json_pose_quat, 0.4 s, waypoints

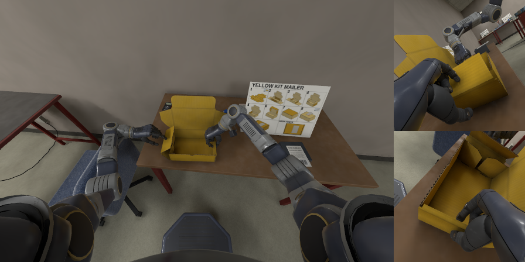R 494 -86 43, -19 -9 -98, 6 99 -10, 3, tips 13 28 123, 19 46 119, 6 46 63, -10 44 55, -22 42 50. L 501 195 81, -2 -67 -74, -8 74 -66, 38, tips 15 -11 125, 15 -83 125, 6 -44 75, -10 -40 66, -22 -40 59. Base. Head 0 52. Camera 108 1 665, 62 0 -78, 0 -100 0
{"right": {"position": [0.494, -0.086, 0.043], "rotation": [0.093, -0.032, -0.994, 0.048], "gripper": 0.003, "thumb": [0.013, 0.028, 0.123], "index": [0.019, 0.046, 0.119], "middle": [0.006, 0.046, 0.063], "ring": [-0.010, 0.044, 0.055], "little": [-0.022, 0.042, 0.050]}, "left": {"position": [0.501, 0.195, 0.081], "rotation": [0.024, 0.032, -0.933, 0.357], "gripper": 0.038, "thumb": [0.015, -0.011, 0.125], "index": [0.015, -0.083, 0.125], "middle": [0.006, -0.044, 0.075], "ring": [-0.010, -0.040, 0.066], "little": [-0.022, -0.040, 0.059]}, "base": [0.000, 0.000, 0.000], "head": [-0.001, 0.899]}

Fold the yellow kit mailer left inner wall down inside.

{"right": {"position": [0.493, -0.086, 0.037], "rotation": [0.097, -0.032, -0.994, 0.042], "gripper": 0.000, "thumb": [0.019, 0.062, 0.109], "index": [0.021, 0.030, 0.109], "middle": [0.006, 0.045, 0.063], "ring": [-0.010, 0.044, 0.056], "little": [-0.021, 0.042, 0.050]}, "left": {"position": [0.506, 0.141, 0.084], "rotation": [0.024, 0.032, -0.942, 0.333], "gripper": 0.035, "thumb": [0.015, -0.015, 0.124], "index": [0.014, -0.084, 0.126]}}
